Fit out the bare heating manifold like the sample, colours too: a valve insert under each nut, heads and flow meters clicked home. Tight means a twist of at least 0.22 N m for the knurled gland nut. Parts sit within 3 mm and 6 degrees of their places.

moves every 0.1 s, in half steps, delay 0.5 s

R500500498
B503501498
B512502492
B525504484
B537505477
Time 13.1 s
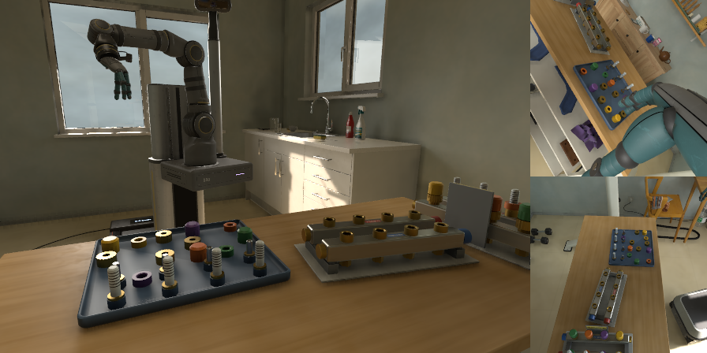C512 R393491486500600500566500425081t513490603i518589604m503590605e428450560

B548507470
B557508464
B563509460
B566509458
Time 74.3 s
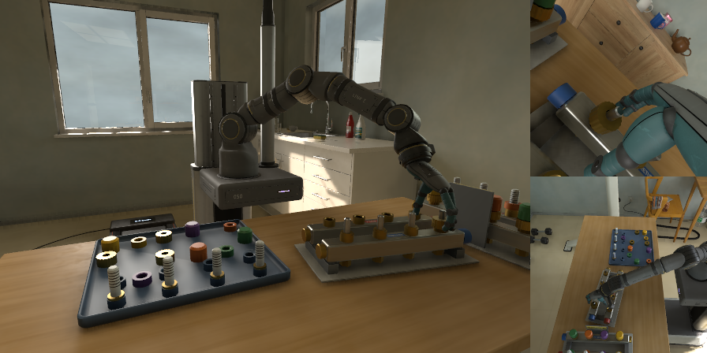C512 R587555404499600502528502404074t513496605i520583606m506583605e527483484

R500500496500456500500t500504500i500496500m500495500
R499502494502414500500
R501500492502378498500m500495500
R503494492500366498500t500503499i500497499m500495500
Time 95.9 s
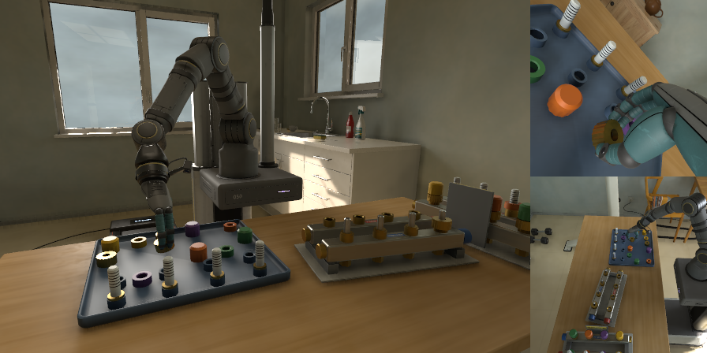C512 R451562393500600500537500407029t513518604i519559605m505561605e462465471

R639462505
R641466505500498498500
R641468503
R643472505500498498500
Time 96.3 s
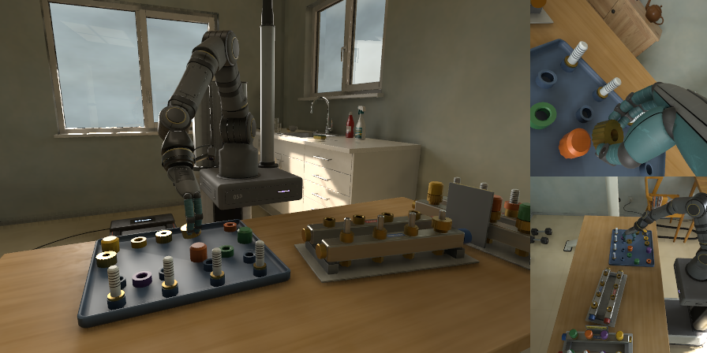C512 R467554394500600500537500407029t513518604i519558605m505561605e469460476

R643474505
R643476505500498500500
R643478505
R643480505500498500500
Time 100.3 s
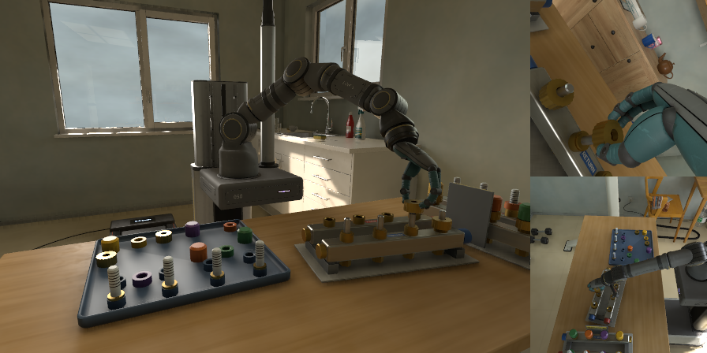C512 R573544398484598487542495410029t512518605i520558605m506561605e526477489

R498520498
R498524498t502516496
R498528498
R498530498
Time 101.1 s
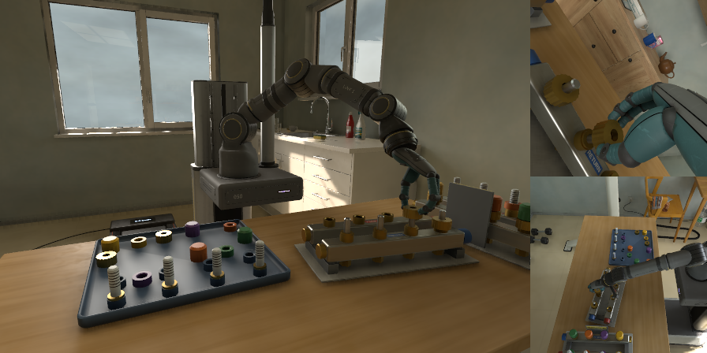C512 R573548398484598487542495410029t513518605i520558605m506561605e526478489

R497506494500546500500
R497504494500564500500
R497502494500572500500
R497502494500576500500
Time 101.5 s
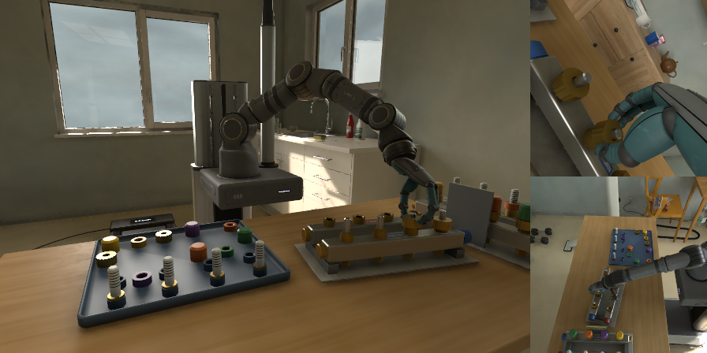C512 R573552398484598487542495410029t513518605i520558605m506560605e527480489

R495502494500572500500
R496504496498554500500
hold
hold
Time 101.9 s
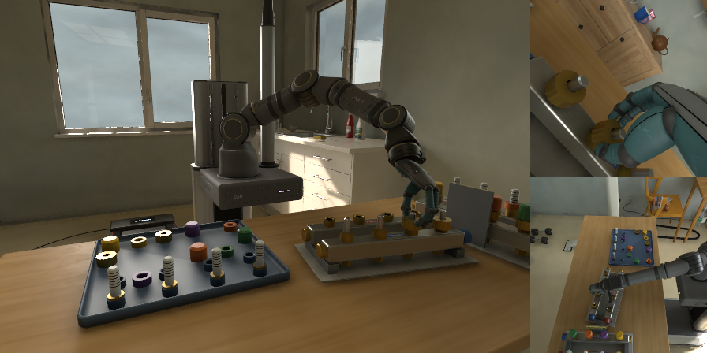C512 R573553398481598492520496402029t513518604i520558605m506560605e531486490

hold
hold
R492502499502502478500t500513497i499496499m499493498
R488502501504498459500t500504499i500499500m500498499
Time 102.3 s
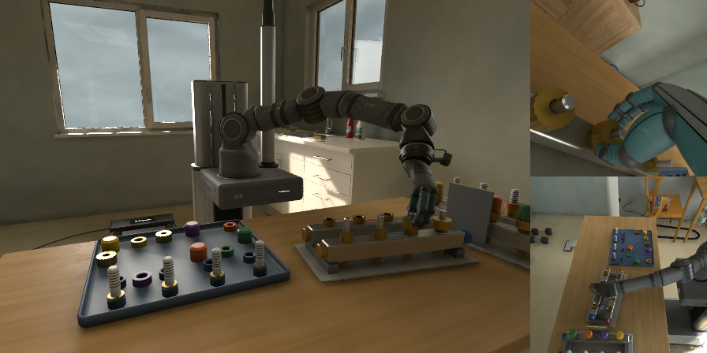C512 R573553397480598499484495401029t513518604i520558605m506560605e534497485

R484500504506488457500t500499500i500501500m500501500
R485502506505474473500t500499500i500502500m500502500
R485500508505464489500t500498500i500502500m500502500
R487498507506458497500t500498500i500502500m500502500
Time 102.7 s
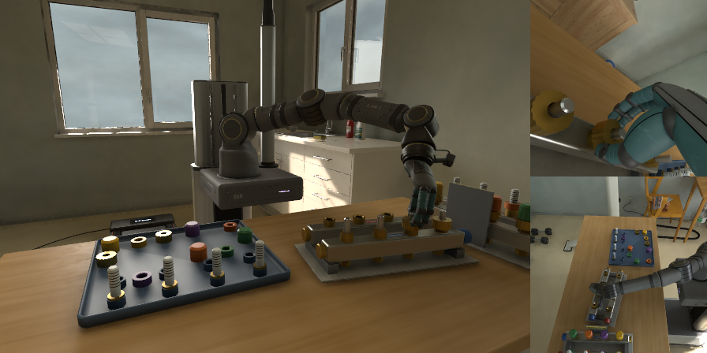C512 R573553397480598499481495402029t513518604i520558605m506560605e534499484

R485498506506456499500t500495500i500505500m500506500
R485498506506456499500t499490500i499511500m500512500
R485498508504456500500t499486500i499517499m500516500
R483496512504458500500t499484500i498521498m500515500
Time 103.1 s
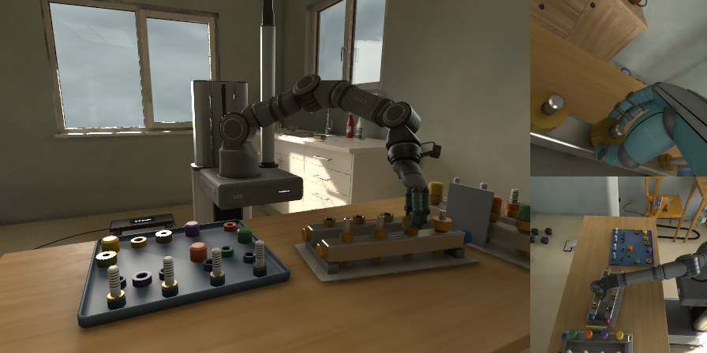C512 R572553398500600501491501400034t514516604i521562605m506562605e531487488

R472496521502470500500i499511499
R463496534502482500500i500503500
R467498550
R480500558i500498501
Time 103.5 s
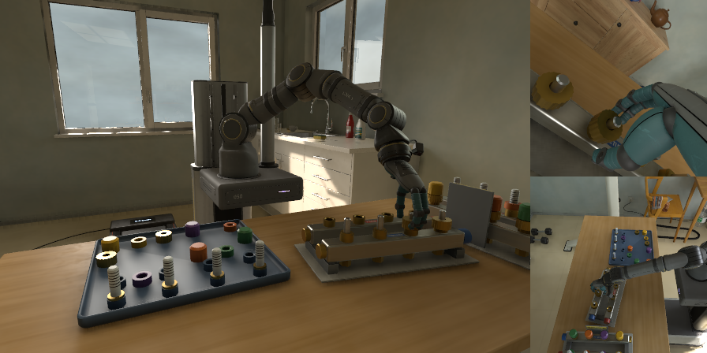C512 R570553399499600504512504401048t513509605i521570605m506570605e528481487

R504500556
R529500549i502490503
R550500537i505488503
R565502525i508489503
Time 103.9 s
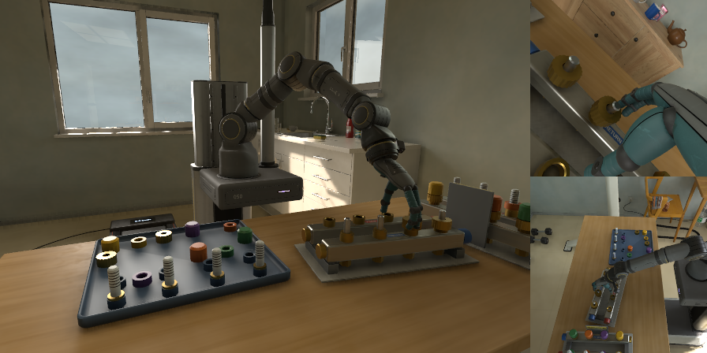C512 R566553403499600504528505404075t512496605i520585604m506582605e521474486

R571504505i511492502m502501500
R562506477i509501501
R529508455i502504500m502511501
R500508444i499505499m502515501
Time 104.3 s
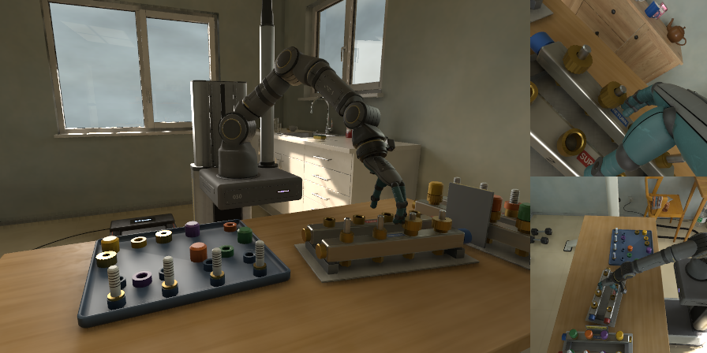C512 R565553410499600505526505404075t512495605i511585604m503582605e521470493

R470506447m500517500
R451504459i499503499m499515499
R441502478m497508499
R444500500m497501500
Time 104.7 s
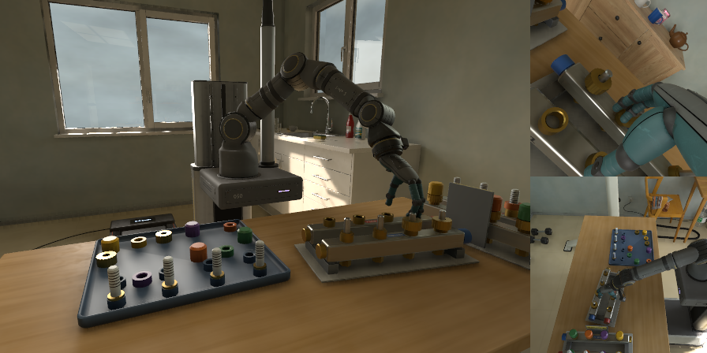C512 R576552411499600504529504404067t512495604i522578606m506571604e524474492

R452500519i498497501m498495501
R466500538i497493502m499493501
R493500549i498489503m500493501e502484540
R519500550i500487504
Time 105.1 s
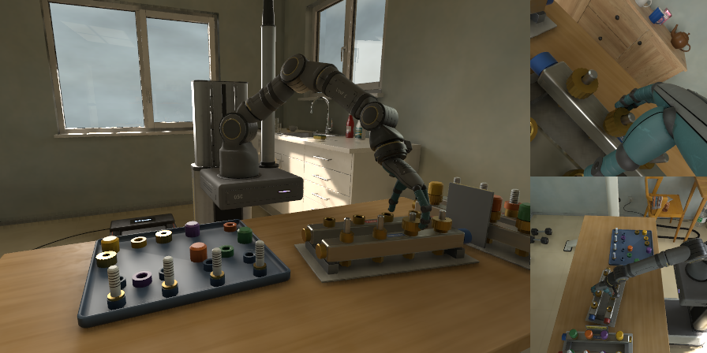C512 R570553404499600505530505405080t512495604i522585605m507590605e522474487

R540500540i501487503
R557500530i504488503
R568504511i507492502
R561506486i506501500
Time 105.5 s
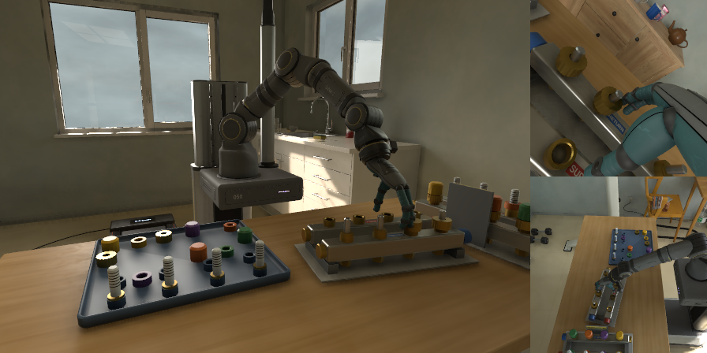C512 R564553406499600505529505404080t512496605i518591603m505585605e520471489

R540506462i503505499m502510499
R514508446i501507498m502515499
R484506445m501518499
R459504454m499518499
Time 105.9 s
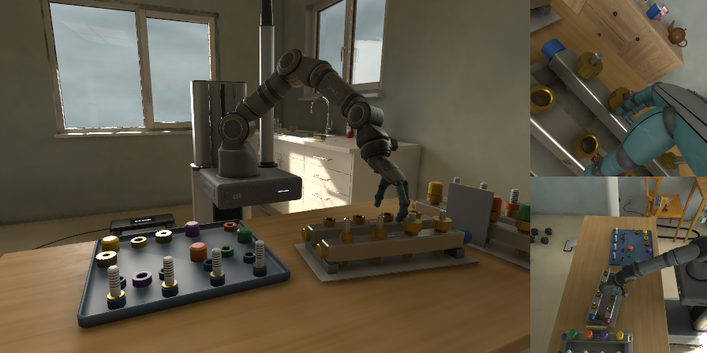C512 R570553413499600504528505404067t512496605i517576607m503574606e523472495

R442502468i500501500m498512499
R444500488m497503500
R449500509m498496501
R457500529i497494502m498493501
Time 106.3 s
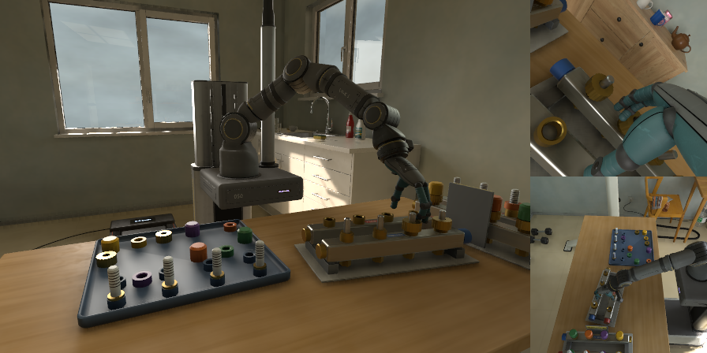C512 R576554409499600504530505405070t512495604i520581605m508575605e525475492

R479500544i497491503m499492501
R502500554i499488504
R512500553i501486503
R509500543i503488503
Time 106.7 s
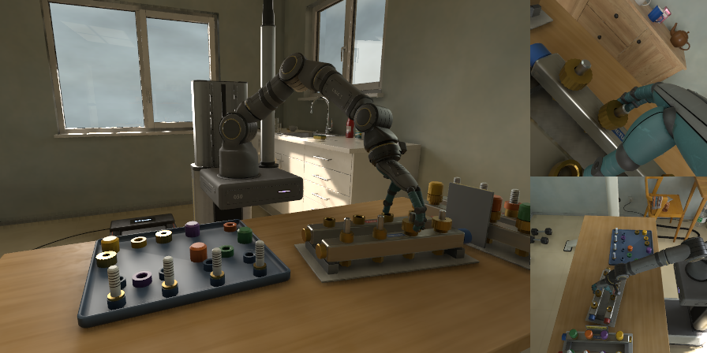C512 R567554404499600505529505405081t512495605i522590603m506591604e522473488

R492502515i505492501
R470500479i503501500
R471500451i502505499
R487498433i501506499
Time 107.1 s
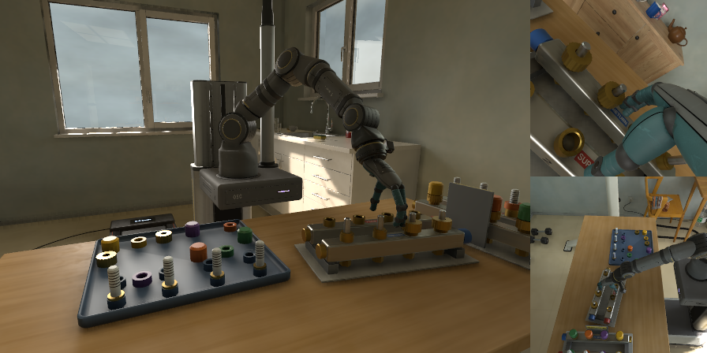C512 R563554409499600505528505404076t512496605i514586605m505583605e520470491

R515498434
R536500444
R554504462494500499500
R562506479490500497500
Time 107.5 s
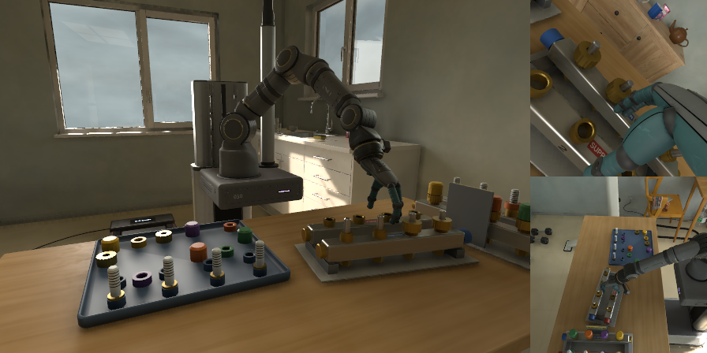C512 R562554410499600505529505404073t512495604i520579606m505582605e519468492

R548506493490500497500
hold
R508500499
hold
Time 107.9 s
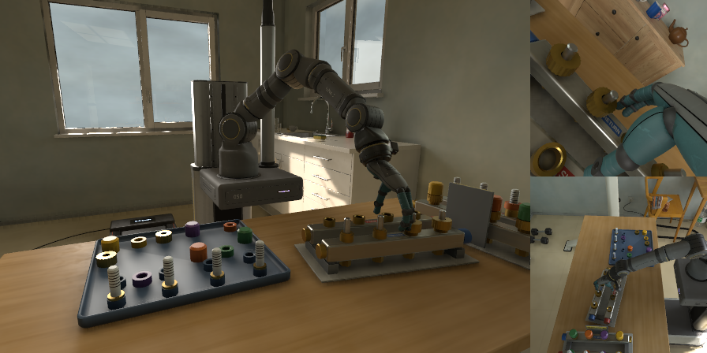C512 R566554401498600505529505404074t512495604i520582605m505582605e521474485

hold
R500502496500466500500t500503500i500498500m500497500
R499504494502434500500t500505500i500495500m500495500
R499500490500406500500
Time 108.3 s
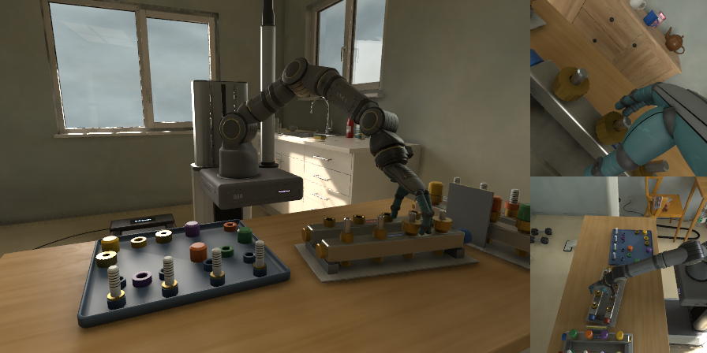C512 R572555400499600500529500404074t512495604i520582605m505582605e525478486

R501496490500394498500t500504500i500496500m500495500
R503490490500390496500t500504500i500496500m500495500
R503490490500396496500t500505500i500496500m500495500
R501488490499424494500i500496500m500495500
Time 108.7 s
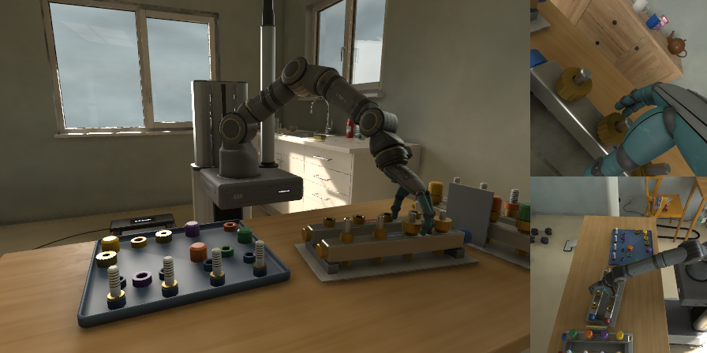C512 R572556400499600501541501409070t512498605i520580606m505580605e521476482

R499492494500456496500t500504500i500496500m500495500
Rt500504500i500496500m500495500
Rt500504500i500496500m500495500
Rt500504500i500496500m500495500
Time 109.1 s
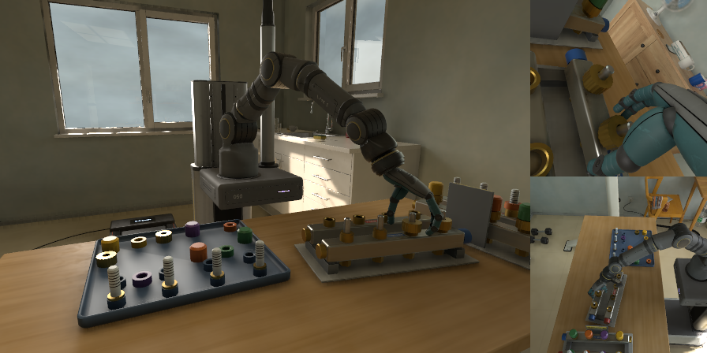C512 R573556398498600501585502447059t513503605i520575605m505574605e505476466

Rt500504500i500495500m500495500
Rt500504500i500495500m500495500
Rt500504500i500495500m500495500
Rt500504500i500495500m500495500
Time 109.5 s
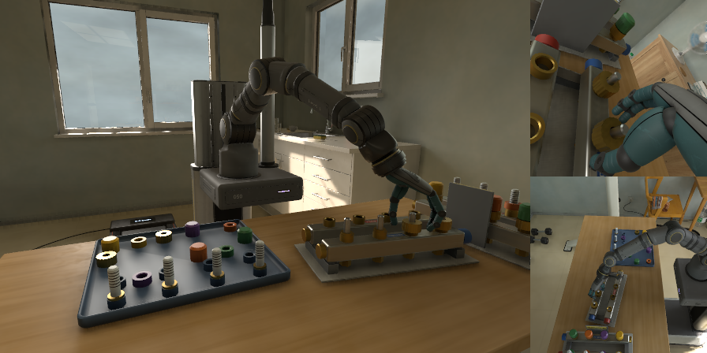C512 R573555398500600500593500464049t513507605i520570605m505569605e502479461

R500500498500504500500t500504500i500495500m500495500
R500500500500524500500t500504500i500495500m500495500
R500500500500548500500t500505500i500494500m500500499
R498502502500580500500t500501500i500499500m500499500
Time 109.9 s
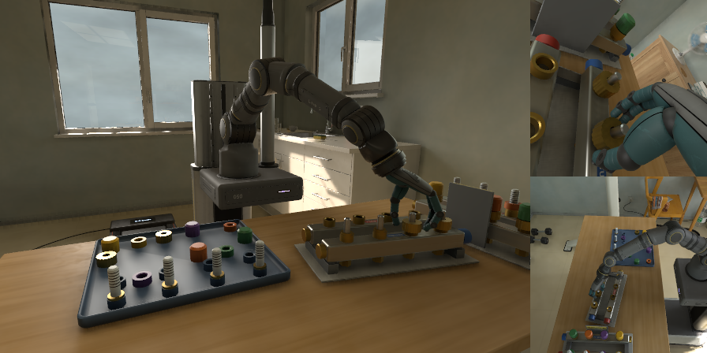C512 R573555398500600500593500464039t513512605i520565605m505563605e502479461

R498502500500604500500t502510498i500496499m500495498
R496500498500618500500t503519495i499491497m500489496
R498496496498626500500t503525492i498487496m500485494
R498494496498628500500t503523493e626566609
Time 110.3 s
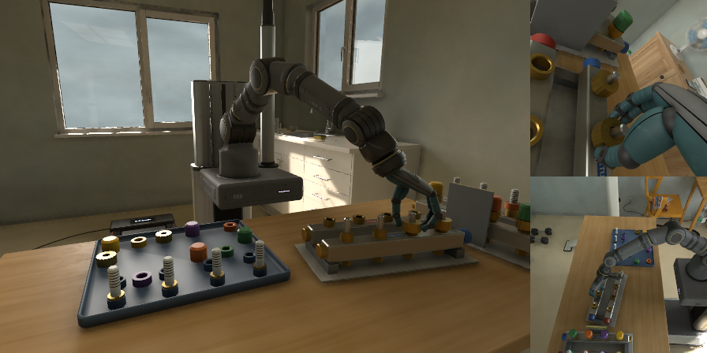C512 R573555398500600500591500458032t512515605i520560606m505559606e502479461

R498492498496628500500t502524493i498487497m499484495
R498490498496628502500m499485495
R500490498496626502500t500521494i499489497m499487496
R500492500496614502500t500519495i499491498m499489497
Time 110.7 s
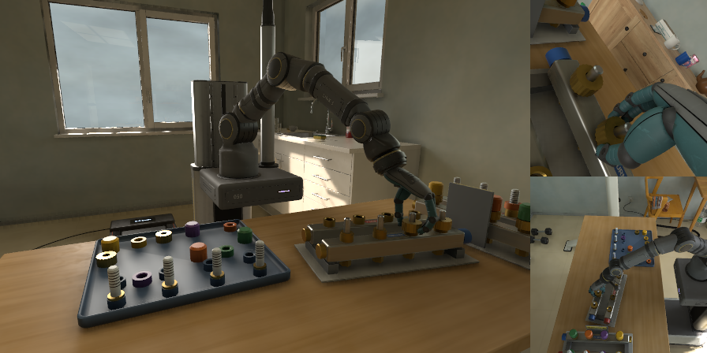C512 R573556398500600502556502417029t513518604i520559605m505560605e513475473

R500492500496598500500t500521494m499489496
R498494502498566500500t502523493i498490497m499487495
R496494502498538500500t503525492i498489496m500485494
Rt505525493
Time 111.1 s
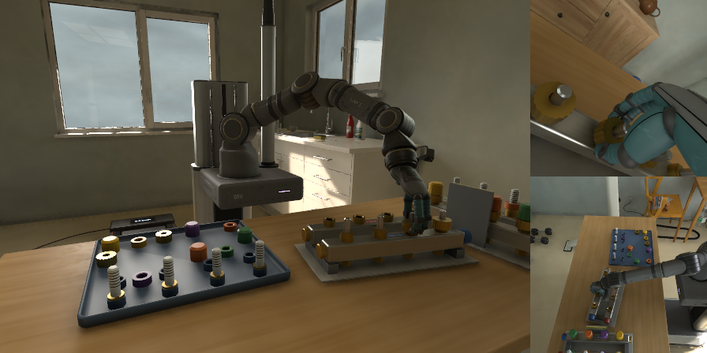C512 R573556397500600502488502401028t514517604i520558605m506558605e531487487

Rt504523494i499490497m500486495
Rt504525493i498489497m499485494
hold
Rt502515497i499493499m499491497
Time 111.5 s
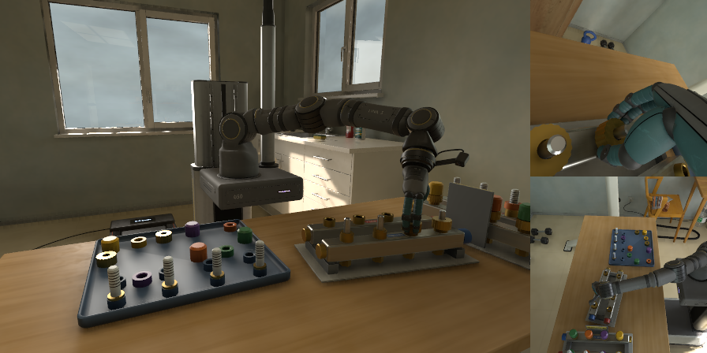C512 R573556397500600500441500419028t511517604i520557605m505559606e533504479

R498494500502496500500t500502500i500498500m500498500
R498494500502490500500t500499500i501500500m501501500
R498494500500478500500t500499500i500501500m501501500
R500494500500458498500t500499499i500502499m500502499
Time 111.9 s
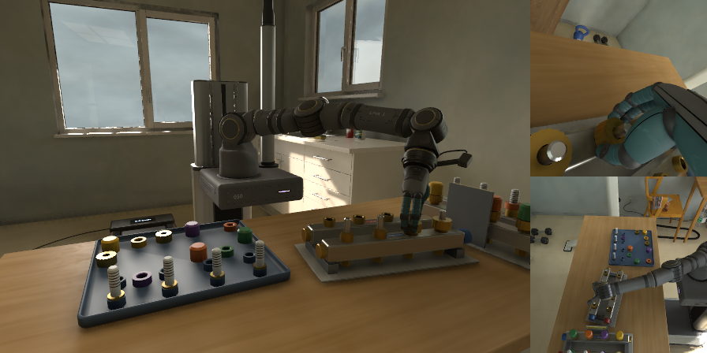C512 R573556397500600500438500422028t513518604i520558605m505559606e532506476

R498498500500426498500t500498499i500502499m500502499
R496500500500398500500t500495499i500506499m500506499
R494500503500380500500t500496500i499505500
R494502503500374500500t500498501m500503500
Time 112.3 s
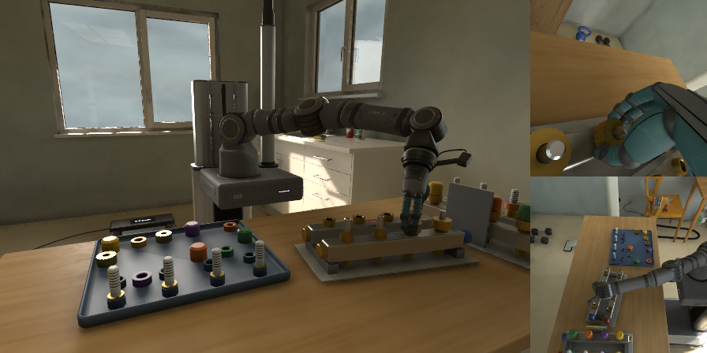C512 R573556397500600500440500420032t513515605i521559606m506561606e532506476

R496502502500370500500t500501501
R498502502498370500500
R500496500498370498500
R502490498496384496500
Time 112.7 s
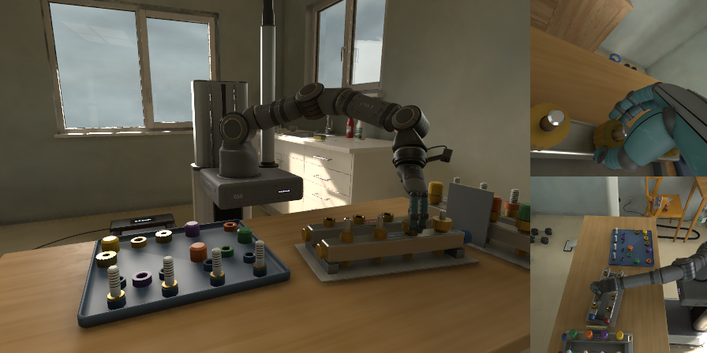C512 R573555397500600501477501403039t513512604i521563605m506565605e534495486

R502484496498422496500
R499486494498458496500m500499500
hold
hold
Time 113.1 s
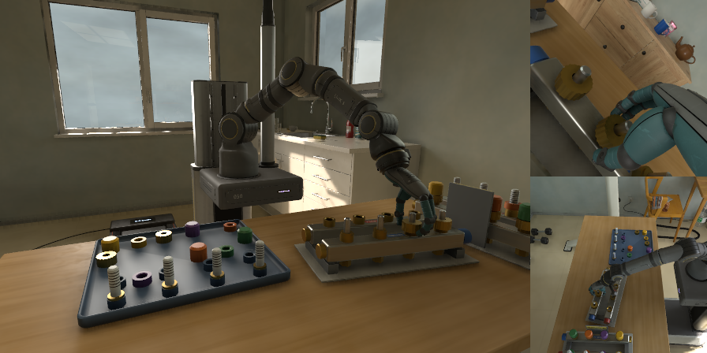C512 R573557398499600502546502411041t513512605i520565605m506566605e522478481

hold
Rt500502500i500499501m500498500
Rt500506500i500495501m500495500
Ri500495500m500495500
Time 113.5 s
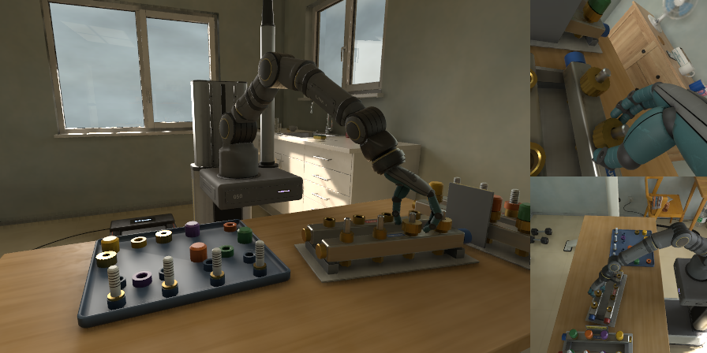C512 R573555398500600500580500439040t513513605i520565605m506566605e507475468

R498500500t500505500i500494500m500495500
Rt500500499i500493500m500495500
Rt500501500i500499500m500499500
Rt501510498i500496499m499496499
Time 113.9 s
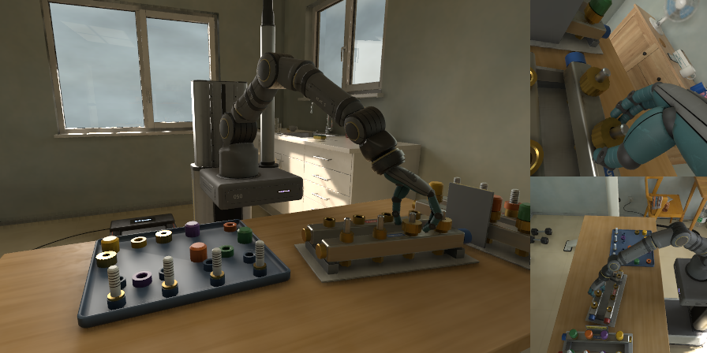C512 R573555398500600500580500440039t513513605i520565605m506565605e507475467

Rt502521495i499493497m499492497
Rt502528491i499488496m499488495
hold
Rt502526492i498487497m500487495
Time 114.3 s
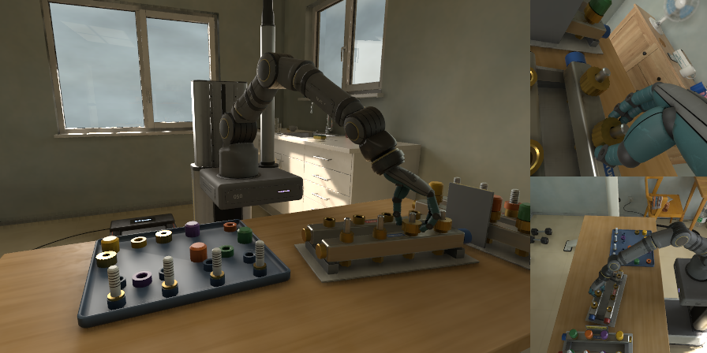C512 R573555398500600500580500440032t513515605i520559606m506560606e507475467

hold
R500498498500502500500
R498500498500520500500
R498500498500544500500
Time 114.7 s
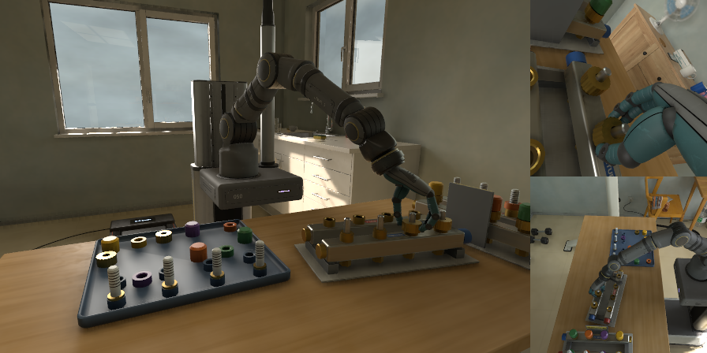C512 R573555398500600500580500440029t513518604i520559605m505559605e507475467

R498502498502576500500
R498502498502604500500
R498500498500612500500
R498498498498606500500
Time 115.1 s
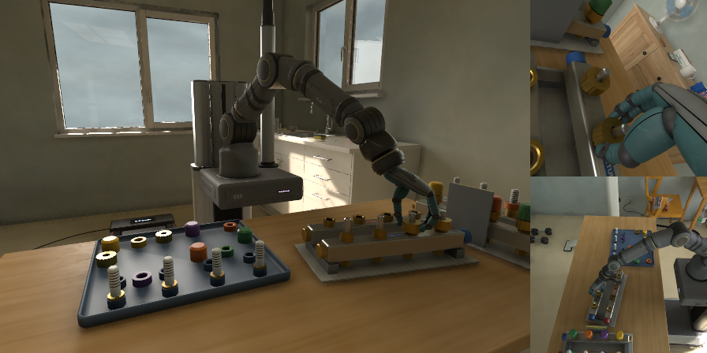C512 R573555398500600500578500438029t513518604i520559605m505559605e507475468

R498498498496576502500
R496498496496544502500
R496498496498520502500t511526492m499485495
hold
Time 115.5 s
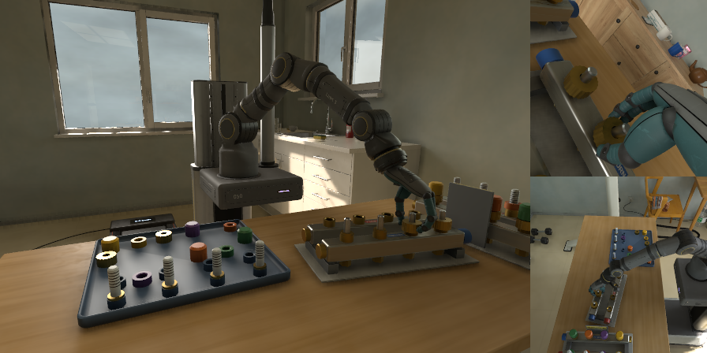C512 R573556398500600502541502409028t510518604i520558605m506560605e521477480

Rt514526492
R494498499500502500500
Rt515526492
hold
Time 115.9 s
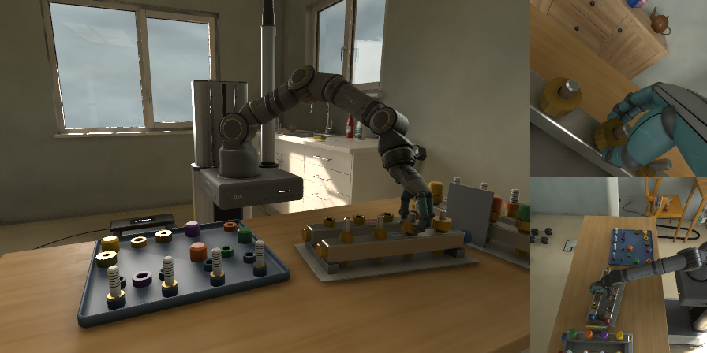C512 R573555398500600500511500401027t505519604i521557605m506560605e529483487

Rt515527491
R494498497500508500500
R494498497500520500500
R496498498500528500500
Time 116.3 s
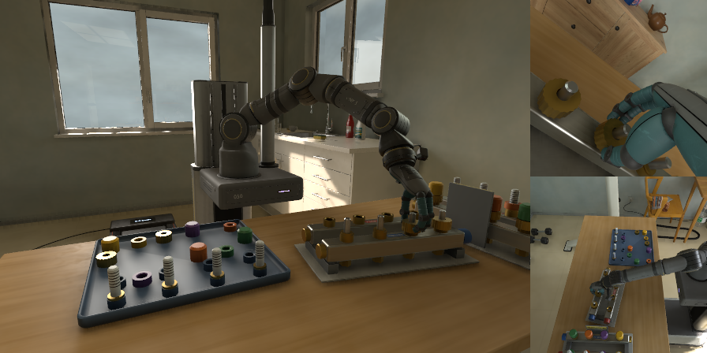C512 R573555398500600500509500400028t507518604i521557605m506560605e529484487

hold
hold
Rt509525491i497488496
R492500499500504502500t503523492m499484494
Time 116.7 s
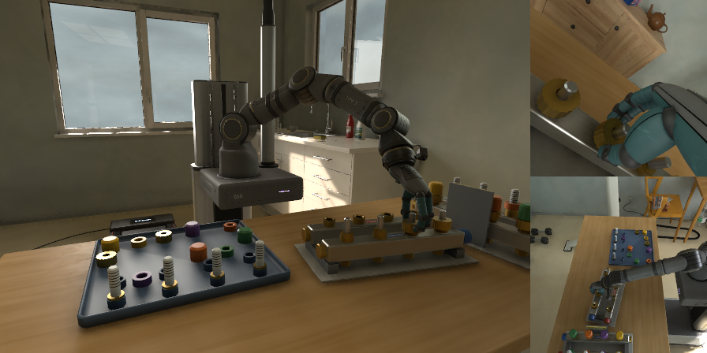C512 R573555398501600500506500400028t510518604i521557605m506560605e530484488

hold
Rt500522493
Rt496515496i498492498m499486495
R488498501t498506498i499497499m500494498
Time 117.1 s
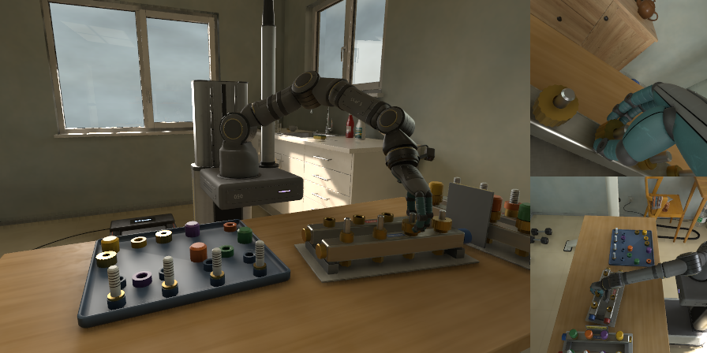C512 R574555398501600500497500400026t518520604i521556605m506561606e531486488

R488496499t500499500i500501500m500501500
Rt500499500i500501500
R490494499t499498500i500501500m500502500
R492472499502494500500t499498500i500501500m500502500e494488505
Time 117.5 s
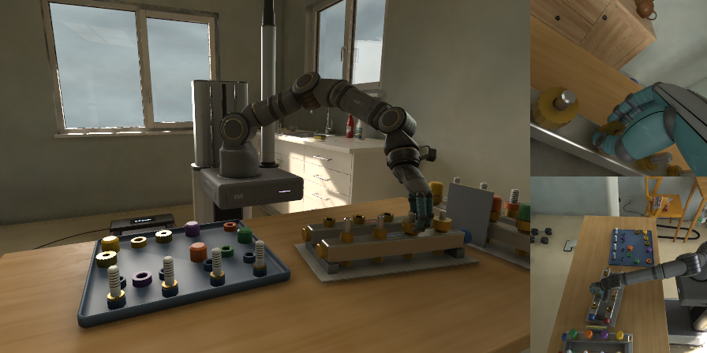C512 R574555397500600499497499400021t523524603i520555605m506560605e532487488

R492444501502484500500t498496500i500504500m500505500e485468506
R476418503502474500500t493489501i500511500m500509500e465438510
R454408507500466500500t491488501i500512500
R419426513500464500500t492491501
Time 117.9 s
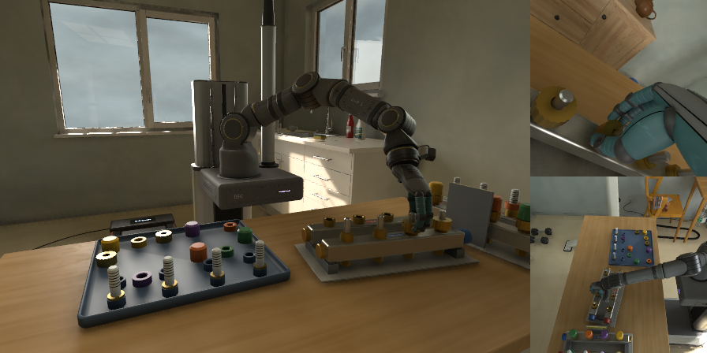C512 R574555397500600499496499400026t524521603i520558605m506561606e532487488

R385452516500462500500t494496500i500503500
R363476520500462500500
R354490523502460500500
R352496526500460502500
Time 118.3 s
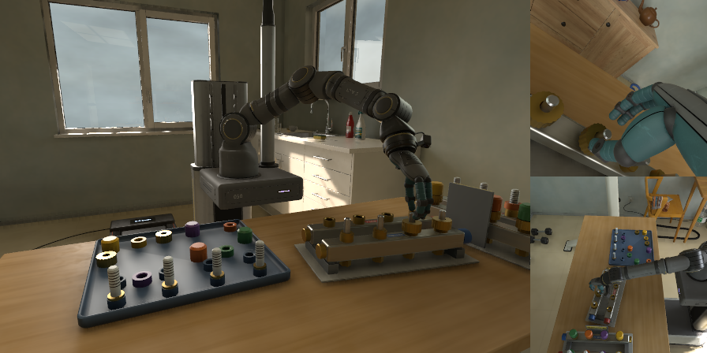C512 R570545398500600500507500400043t519512604i520567605m506569606e527479490

R352500526500460502500
R352502526500462502500
R352502524500462500500
R352504524500460502500
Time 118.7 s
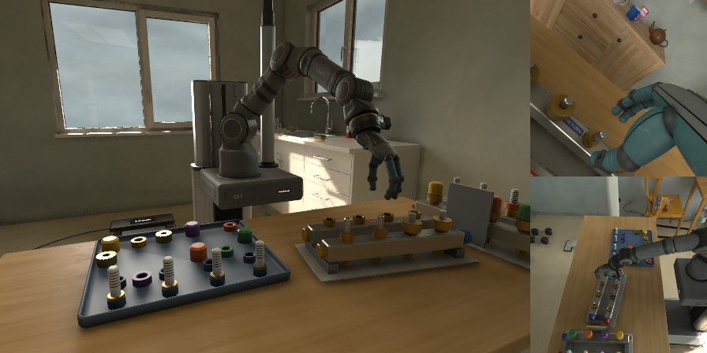C512 R551538401501600500528500404049t513509604i520570605m506571605e510462491

R349506522500460500500
R349510522500460500500
R351514522500460500500
R351516522500460500500
